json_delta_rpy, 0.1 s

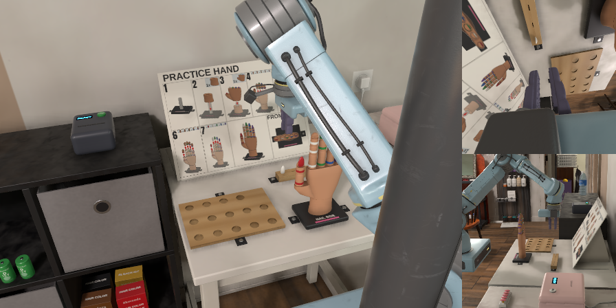R 584 -9 167, -1 1 -100, -100 -1 1, 14. Base. Camera -216 359 608, 83 -23 -51, -28 -96 -3

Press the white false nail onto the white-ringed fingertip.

{"arm": {"position": {"x": 2.1, "y": -0.2, "z": -22.6}}}
